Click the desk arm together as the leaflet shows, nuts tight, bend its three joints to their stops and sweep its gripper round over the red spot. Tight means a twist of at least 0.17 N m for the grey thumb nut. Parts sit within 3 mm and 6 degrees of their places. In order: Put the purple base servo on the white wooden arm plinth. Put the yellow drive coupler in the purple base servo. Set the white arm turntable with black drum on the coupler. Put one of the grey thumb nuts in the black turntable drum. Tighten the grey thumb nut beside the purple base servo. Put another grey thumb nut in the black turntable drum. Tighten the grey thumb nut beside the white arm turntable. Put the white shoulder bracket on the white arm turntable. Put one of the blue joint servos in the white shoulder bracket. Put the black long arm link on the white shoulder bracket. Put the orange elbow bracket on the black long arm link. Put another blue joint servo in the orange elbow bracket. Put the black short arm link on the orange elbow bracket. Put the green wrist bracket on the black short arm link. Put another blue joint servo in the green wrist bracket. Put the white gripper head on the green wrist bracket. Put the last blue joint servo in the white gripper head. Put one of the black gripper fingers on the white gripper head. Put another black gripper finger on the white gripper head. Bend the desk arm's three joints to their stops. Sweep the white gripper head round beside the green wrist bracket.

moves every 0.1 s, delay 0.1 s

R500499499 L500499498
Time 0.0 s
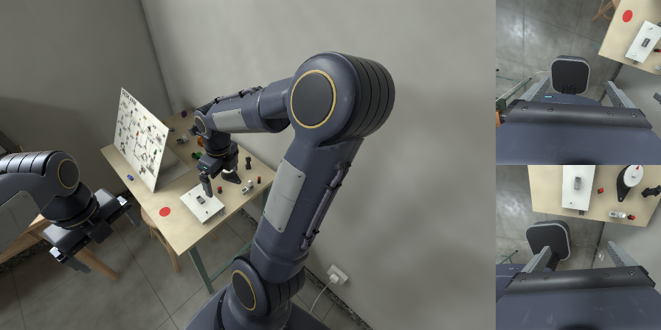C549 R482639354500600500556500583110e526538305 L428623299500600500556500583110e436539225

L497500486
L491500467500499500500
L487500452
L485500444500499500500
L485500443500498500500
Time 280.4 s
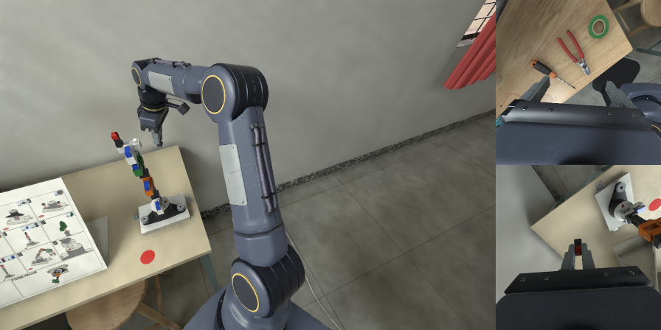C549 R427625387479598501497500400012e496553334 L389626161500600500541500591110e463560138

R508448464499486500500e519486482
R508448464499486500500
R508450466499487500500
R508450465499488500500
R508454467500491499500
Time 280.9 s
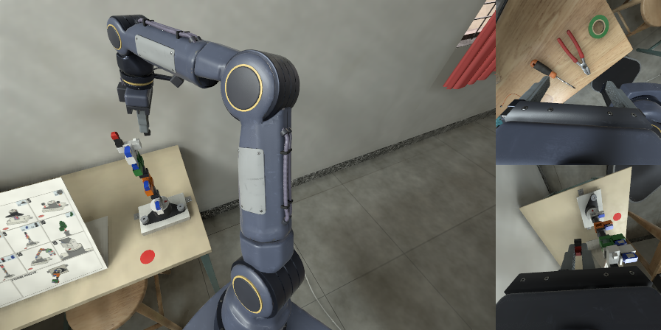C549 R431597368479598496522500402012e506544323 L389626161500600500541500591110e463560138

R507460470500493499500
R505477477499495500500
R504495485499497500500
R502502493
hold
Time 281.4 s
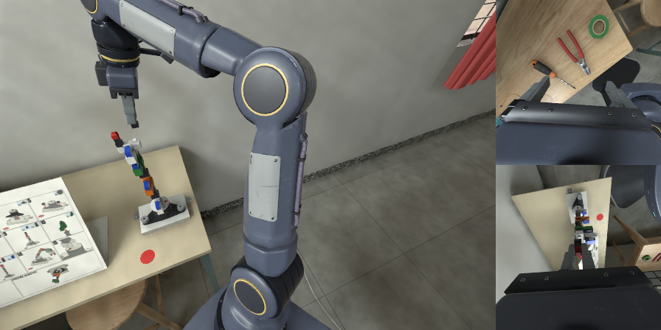C549 R434582354481598493533500406012e510541318 L389626161500600500541500591110e463560138

R501500500
hold
R500501500
R495506499
R491511498
R493513498
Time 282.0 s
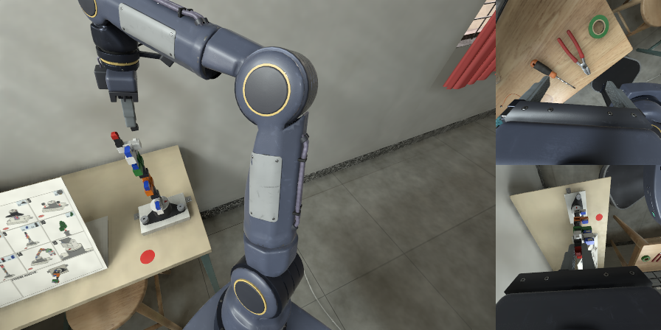C549 R433583353481598493533500406012e510541318 L389626161500600500541500591110e463560138

R498513499
R500510500
R501506500
hold
hold
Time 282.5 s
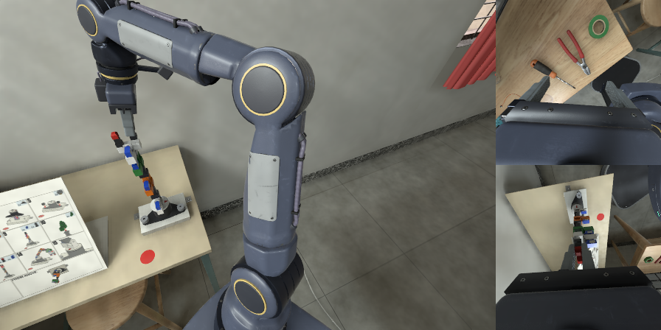C549 R431589353481598493533500406012e510541318 L389626161500600500541500591110e463560138

hold
R500500500
R499502500
hold
R500502499
hold
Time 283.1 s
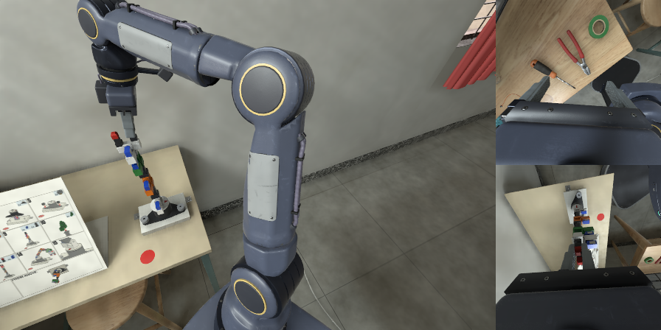C549 R431590353481598493533500406012e510542318 L389626161500600500541500591110e463560138

R501500500
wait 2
R500501500
R500503500
R500505499
R499505499
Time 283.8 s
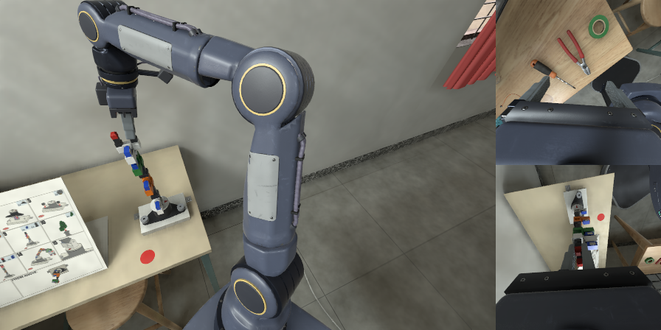C549 R431591353481598493533500406012e510542318 L389626161500600500541500591110e463560138

R498506499
R497507499500499500500
hold
R498507499
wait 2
R499504500
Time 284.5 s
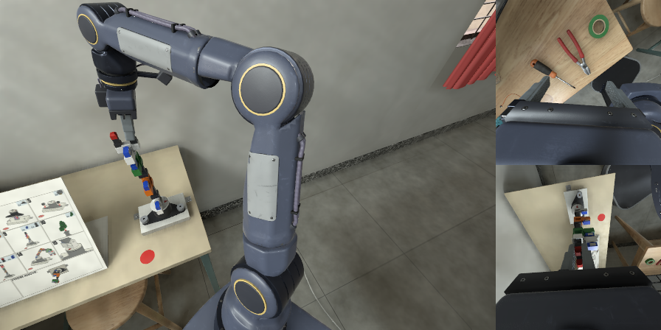C549 R430592353481598494534501406012e509542319 L389626162500600500541500591110e462560138

R500502500
R500499500
R501497500
hold
hold
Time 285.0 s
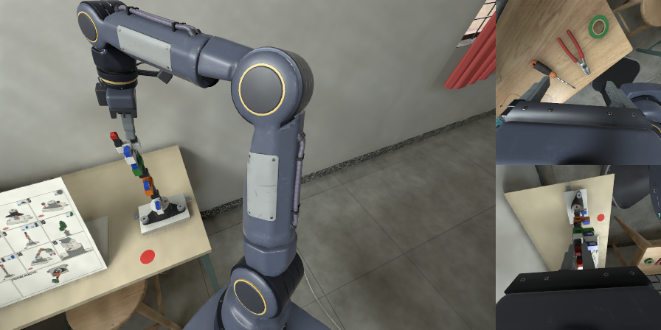C549 R431591353481598493534500406012e509542318 L389626161500600500541500591110e463560138

hold
R501495500
R501491500
R501493500
hold
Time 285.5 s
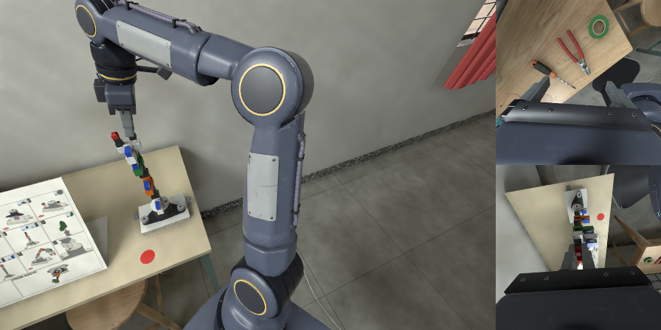C549 R431589353481598493534500406012e509541318 L389626161500600500541500591110e463560138

hold
R505484501
R509471502
R509480502
R507497501
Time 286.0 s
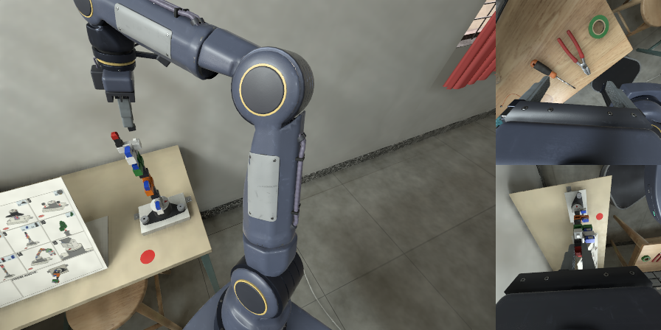C549 R433581353480598493534500406012e509541318 L389626161500600500541500591110e463560138

R505504501
hold
hold
hold
R494505498
R490511497500500499500
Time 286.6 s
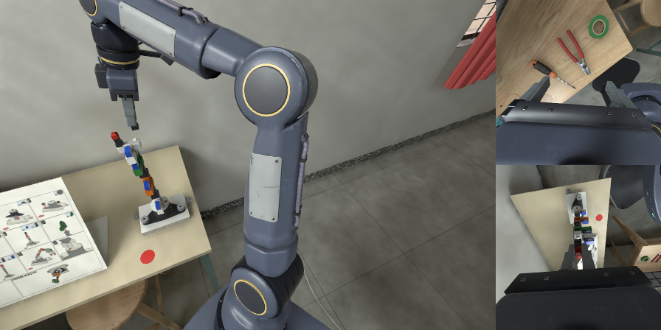C549 R434582354481598493534500406012e511541317 L389626161500600500541500591110e463560138

R492514498
R497513499
R500510499500500500500
R501506500
R501502500
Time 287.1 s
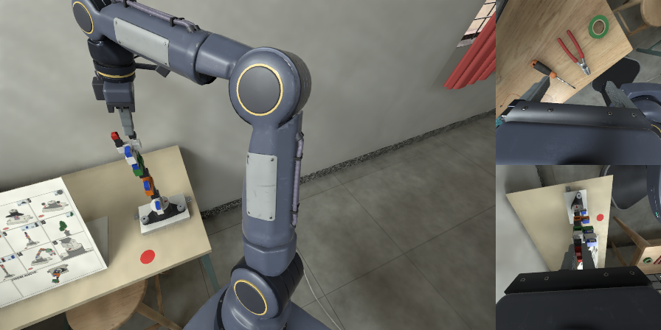C549 R431589353482598493534499406012e509542318 L389626161500600500541500591110e463560138

hold
hold
R501501500
R501502500
R501503500
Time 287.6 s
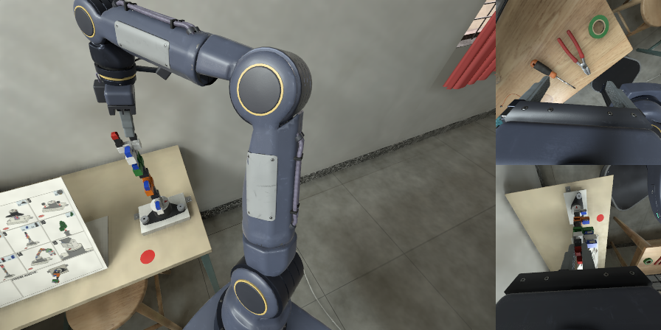C549 R431590353482598493534499406012e509542318 L389626161500600500541500591110e463560138

R501502499
hold
hold
hold
R501501500
R500503500
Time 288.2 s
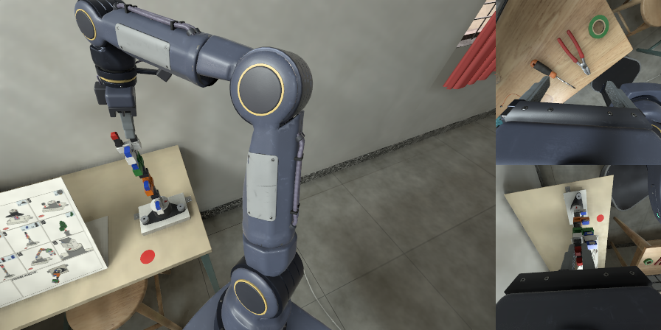C549 R431591353482598493534499406012e509542318 L389626161500600500541500591110e463560138

R499505500
R499506499
R498507498
R497509498
R497509499
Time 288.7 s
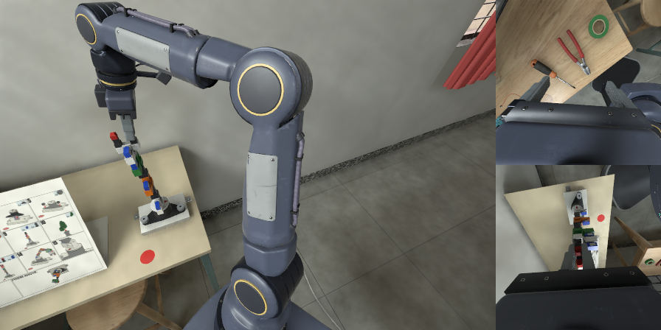C549 R430592353482598494534500406012e509542319 L389626161500600500541500591110e462560138

R498509499
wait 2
R499505499
R500502500
R501499500
R501497500
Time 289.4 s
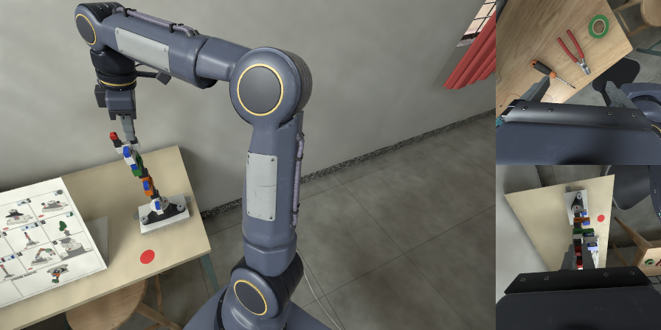C549 R430592353482598493534500406012e509542318 L389626161500600500541500591110e463560138

R501497500
hold
hold
R501497499500500501510
R501497499500500501508
hold
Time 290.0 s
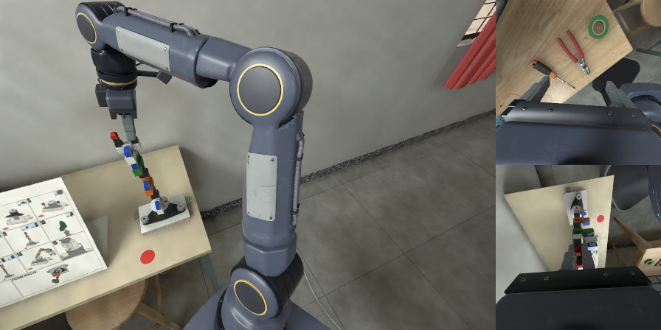C549 R431592352482598493534499406012e509542318 L389626161500600500541500591110e463560138

hold
R501500500500500500500
hold
hold
hold
R500484500500497500500
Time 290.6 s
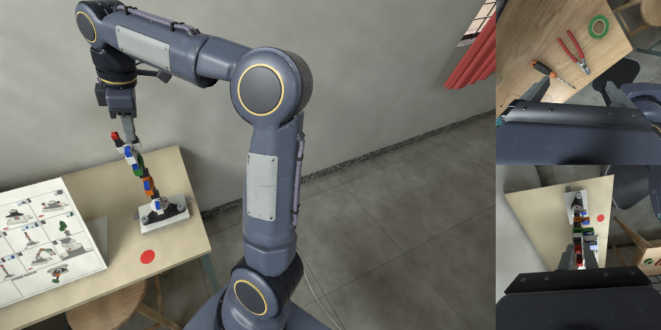C549 R431591353482598493534500406020e509541318 L389626161500600500541500591110e463560138

R498470499500493499480
R494475496501480499500
R491489495501468498500e481508513
R490496495501462498500e479510514
R491498496502460498500e479510512
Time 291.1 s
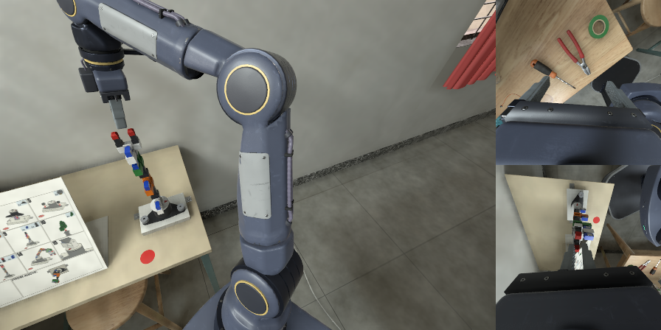C549 R428582351486598490558500419006e503543321 L389626161500600500541500591110e463560138

R492499495502461499500
R493500495502460499500
R493500497502461499500
R493500497503461500500
R494501497503461500500
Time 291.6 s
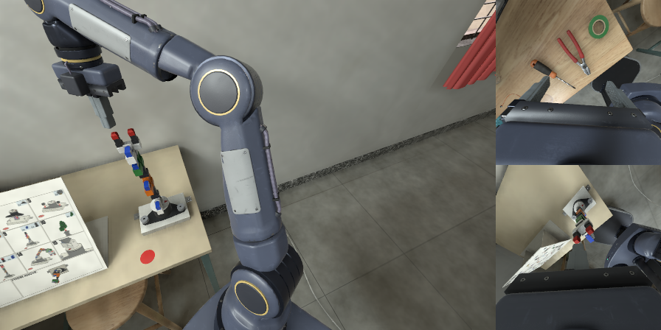C549 R423582349498599487598500480000e492548326 L389626161500600500541500591110e463560138

R494501497502461500500
R493501497502460501500
R493501498502461501500
R493501498502461502500
R493502498502461502500
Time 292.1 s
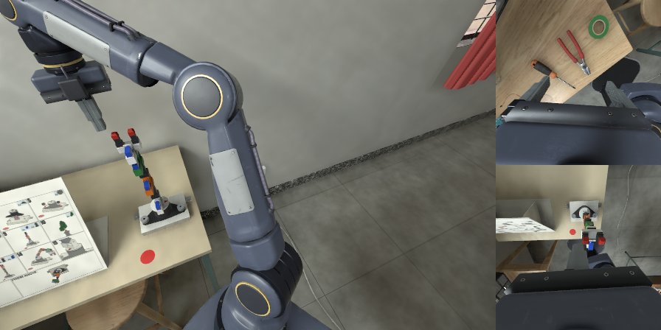C549 R419582348505600493586500550000e485551327 L389626161500600500541500591110e463560138

R493503497502461502500e496504504
R493504497502461502500e497505505
R495506499501461503500
R497509500500461503500
R500511500500461503500
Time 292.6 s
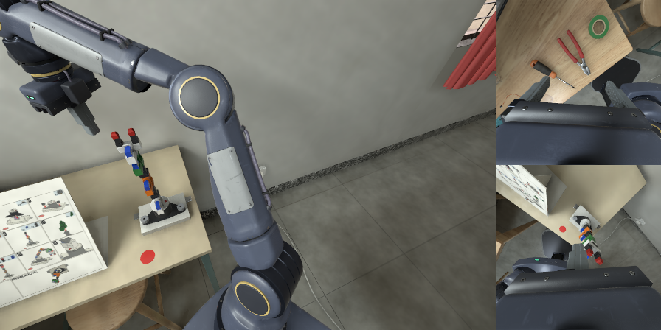C549 R415585347504600499530500595000e484553329 L389626161500600500541500591110e463560138

R502512501500463502500
R506513501500468502500
R508513502500476502500
R506508502500487501500
R503502501
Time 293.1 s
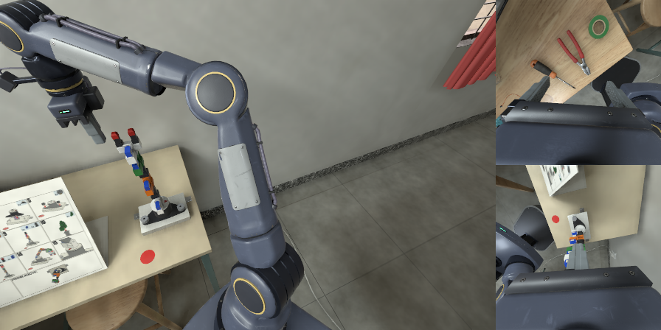C549 R416592347501600500469500595000e490553332 L389626161500600500541500591110e463560138

hold
hold
R507500502
R514500504
R516499505
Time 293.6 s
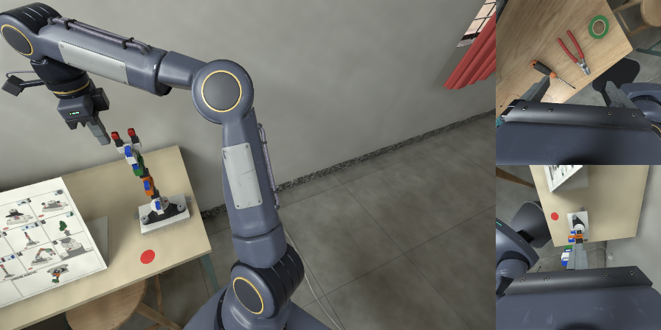C549 R418593348501600500466500594000e492552332 L389626161500600500541500591110e463560138

R516498505
R520498507
R525499509
R530501510
R534503512
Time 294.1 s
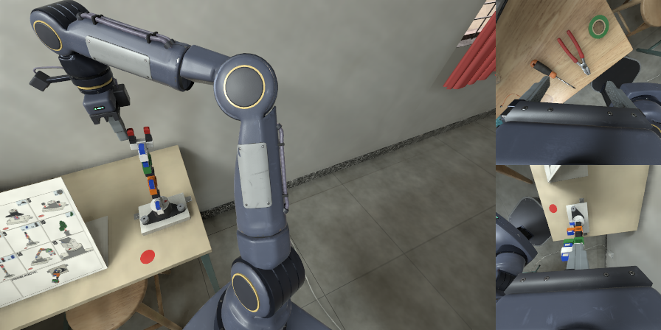C549 R429592352500600500466500594000e501549331 L389626161500600500541500591110e463560138

R536505513
R535507512
R535510512
R534512512
R533514512
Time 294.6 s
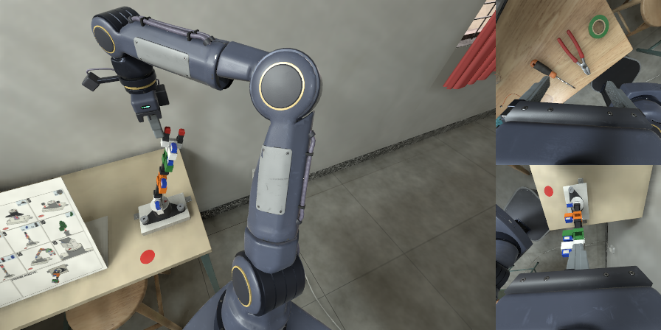C549 R447597359500600500466500594000e515545324 L389626161500600500541500591110e463560138

R532516511
R530518510
R530520511
R528522510
R525525509
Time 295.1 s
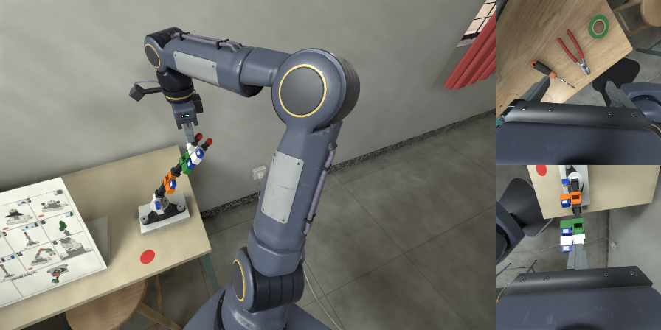C549 R464607365500600500466500594000e523541316 L389626161500600500541500591110e463560138

R523528508
R520529508
R517531506
R514534505
R510534504
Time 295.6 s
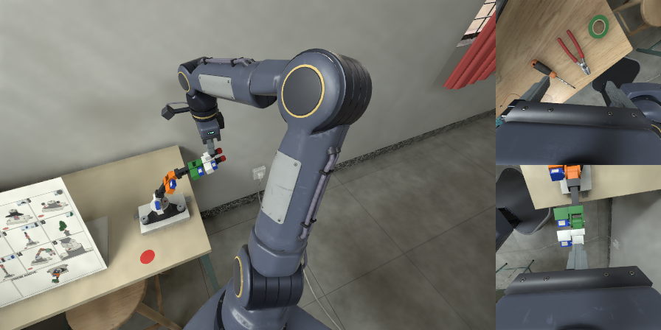C549 R474623369500600500466501594000e524541314 L389626161500600500541500591110e463560138

R508533503
R504529501e502505511
R501525500e502506512
R500523500
R500520500
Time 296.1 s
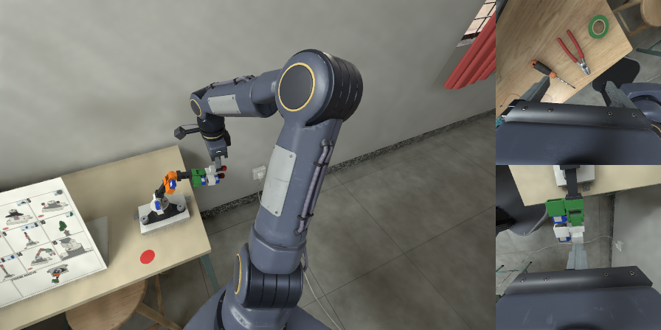C549 R477639370500600500466500594000e525544319 L389626161500600500541500591110e463560138

R500517499
R498516498
R496515498
R495512498
R495510498
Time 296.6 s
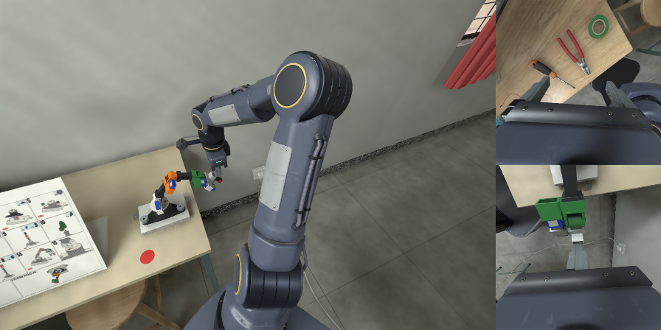C549 R476648369501600500466500594000e524546325 L389626161500600500541500591110e463560138

R494509498
R494508497
R494507497
R494505498
R495504498
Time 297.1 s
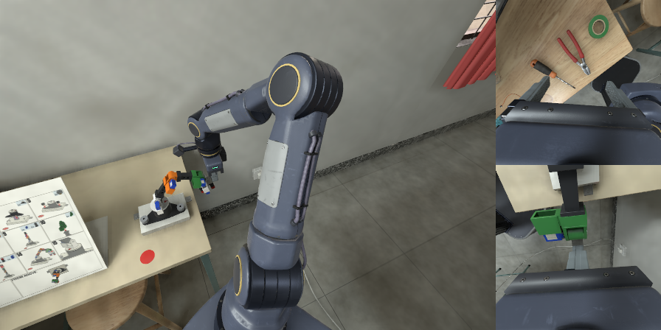C549 R473653368501600500466501594000e522548328 L389626161500600500541500591110e463560138

R496502498
R497501499
R498500499
hold
hold
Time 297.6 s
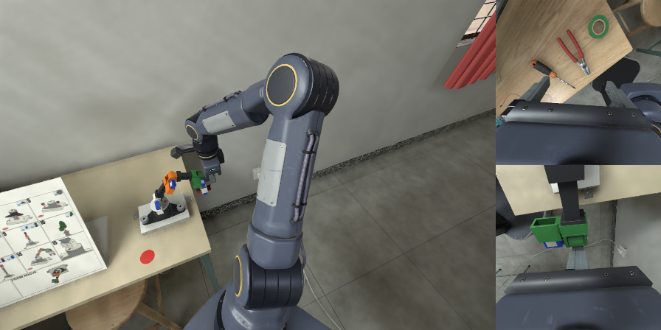C549 R471654367501600500466500594000e521549330 L389625161500600500541500591110e463560138

hold
R501496507
R502492513
R496490516
R487489515
R479490507
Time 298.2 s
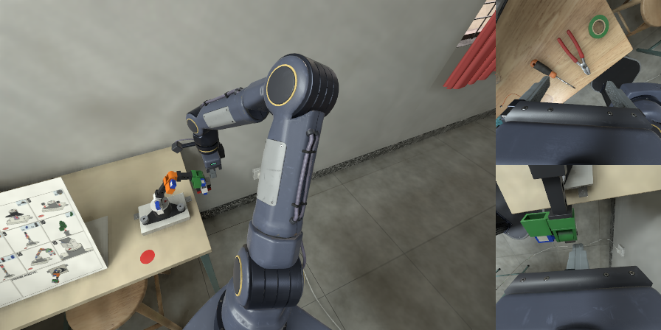C549 R471651372500600500466500594000e521550331 L389626161500600500541500591110e463560138

R477493498
R479495493
R485496492
R493497492
R501499491
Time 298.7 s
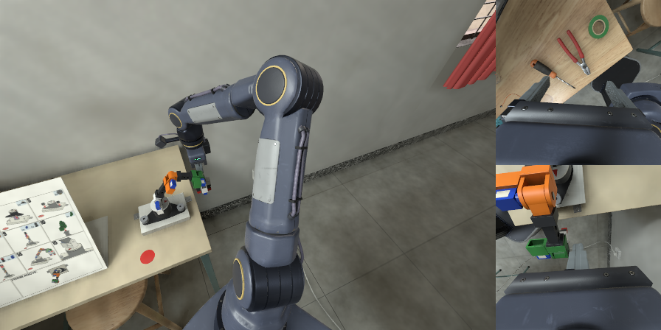C549 R460648372501600500466500594000e517551334 L389626161500600500541500591110e463560138

R505499489
R508499484
R510499478
R510500471
R508500464
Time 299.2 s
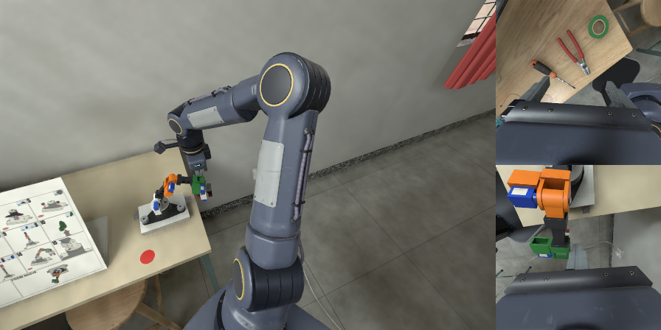C549 R462647364500600500466500594000e519548329 L389626161500600500541500591110e463560138

R505499460
R501499459
R496500460
R491500460
R486500460
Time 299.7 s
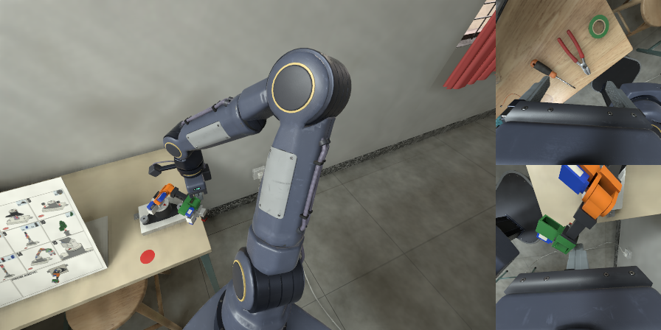C549 R464647344500600500466500594000e521543319 L389626161500600500541500591110e463560138

R481499463
R477500466
R473500469e483507518
R470500473e479509521
R470500479e476510519
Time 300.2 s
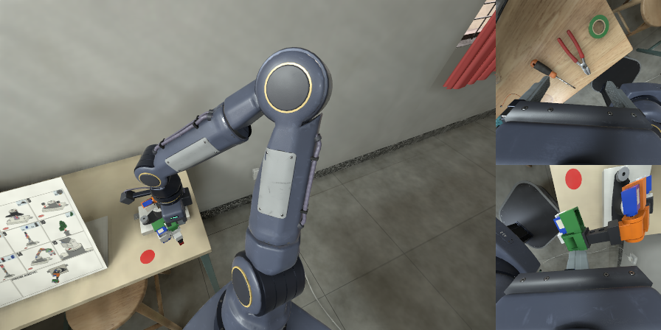C549 R453648325501600500466500594000e516544322 L389626161500600500541500591110e463560138

R473500484
R474499488
R476499491
R479500494
R482500496
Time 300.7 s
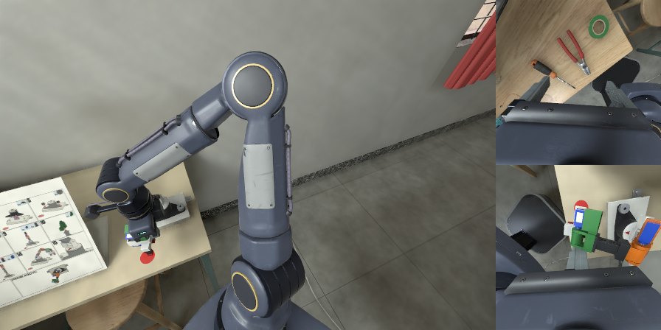C549 R438647316501600500466500594000e503548330 L389626161500600500541500591110e463560138

R485500497
R487500498
R491499499
R494499500
R497500500
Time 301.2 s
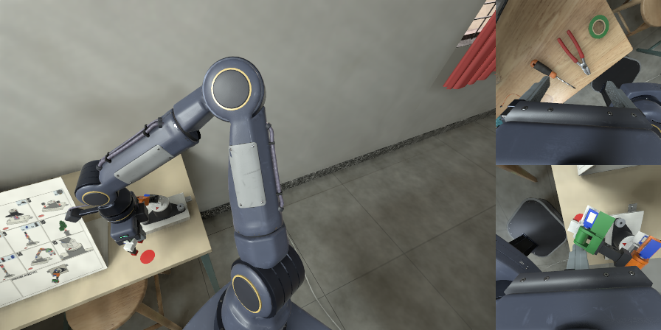C549 R430647315501600500466500594000e496551332 L389626161500600500541500591110e463560138

hold
hold
hold
R507489499
R513476498
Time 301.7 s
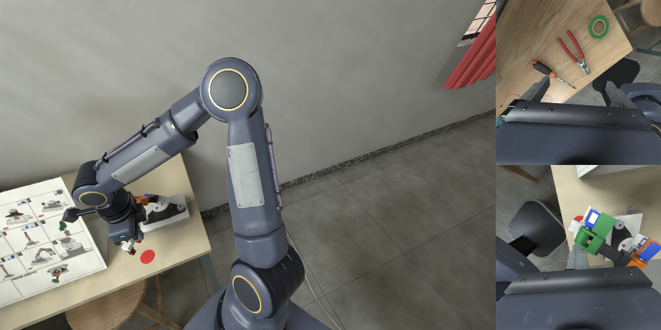C549 R429647314500600500466500594000e495552332 L389626161500600500541500591110e463560138

R513460499
R509448499
R506443499
R505446499500500500540
R504453499500500500540
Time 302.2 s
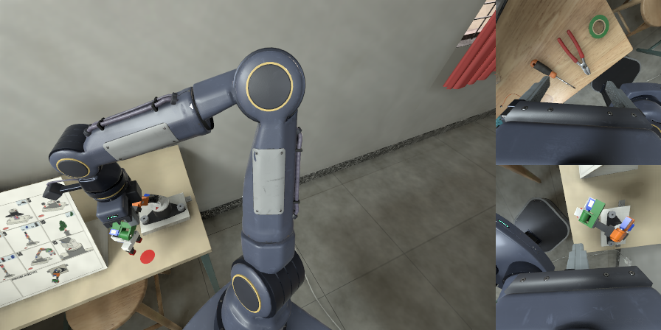C549 R434623314500600500466500594000e508544324 L389626161500600500541500591110e463560138

R504463499500500500540
R502480500500500499540
R501493500500500499540
hold
hold
